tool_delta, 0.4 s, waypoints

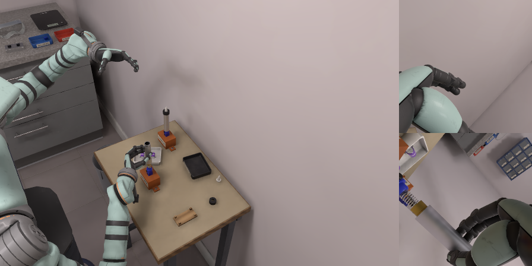R -141 914 832, 73 -1 69, -69 -2 73, 16, tips 13 25 104, 20 54 105, 6 54 105. L -211 589 865, 26 4 -96, -97 3 -26, 81, tips 13 10 103, 18 -89 104, 3 -89 105. Base. Camera 1905, 3 70 72, 100 -5 0

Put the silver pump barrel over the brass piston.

R520500500500500500485t503517494i499491497m499492496 L500500500500500500500 B500499500
